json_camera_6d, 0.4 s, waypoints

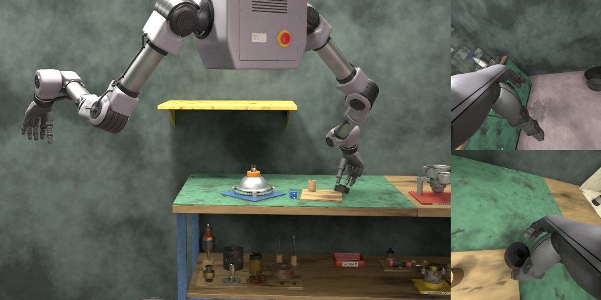R 482 128 2396, -27 96 7, 64 12 76, 74, tips 15 3 125, 25 91 126, 5 91 125, -11 40 66, -27 37 59. L -613 -40 2001, 0 99 15, 57 12 -81, 96, tips 15 12 123, 26 -105 124, 5 -106 125, -16 -106 122, -40 -102 103. Base. Camera 530, 0 -99 -15
{"right": {"position": [0.482, 0.128, 2.396], "rotation": [-0.720, -0.247, 0.648, 0.641, 0.121, 0.758], "gripper": 0.074, "thumb": [0.015, 0.003, 0.125], "index": [0.025, 0.091, 0.126], "middle": [0.005, 0.091, 0.125], "ring": [-0.011, 0.040, 0.066], "little": [-0.027, 0.037, 0.059]}, "left": {"position": [-0.613, -0.040, 2.001], "rotation": [0.823, -0.082, 0.562, 0.567, 0.122, -0.814], "gripper": 0.096, "thumb": [0.015, 0.012, 0.123], "index": [0.026, -0.105, 0.124], "middle": [0.005, -0.106, 0.125], "ring": [-0.016, -0.106, 0.122], "little": [-0.040, -0.102, 0.103]}, "base": [0.000, 0.000, 0.000]}

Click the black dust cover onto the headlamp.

{"right": {"position": [0.475, 0.148, 2.398], "rotation": [-0.721, -0.248, 0.647, 0.641, 0.114, 0.759], "gripper": 0.066, "thumb": [0.015, 0.006, 0.125], "index": [0.025, 0.088, 0.126], "middle": [0.005, 0.084, 0.125], "ring": [-0.012, 0.040, 0.064], "little": [-0.027, 0.037, 0.058]}, "left": {"position": [-0.613, -0.040, 2.001], "rotation": [0.824, -0.082, 0.561, 0.567, 0.122, -0.814], "gripper": 0.096, "thumb": [0.015, 0.012, 0.123], "index": [0.026, -0.105, 0.124], "middle": [0.005, -0.106, 0.125], "ring": [-0.016, -0.106, 0.122], "little": [-0.040, -0.102, 0.103]}, "base": [0.000, 0.000, 0.000]}
